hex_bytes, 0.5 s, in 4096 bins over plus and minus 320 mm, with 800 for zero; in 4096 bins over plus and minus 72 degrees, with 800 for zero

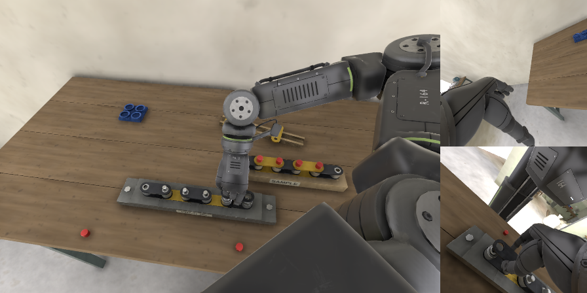R 40 449 219, 0 100 0, -13 0 -99, 14, tips 14 20 105, 12 57 106, 5 38 53, -8 36 47, -18 35 42. L -566 223 62, 0 100 0, 54 0 -84, 81, tips 13 10 103, 18 -89 104, 3 -90 105, -11 -90 102, -24 -88 86. Base. Head -33 51. Camera 525, 0 78 62, 100 0 0

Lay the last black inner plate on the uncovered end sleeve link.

8038048367FF8017AEFFF800800800800800800800800800800800800800800800800800800800800800000800800800800800800800800800800800800800800800800800800800800
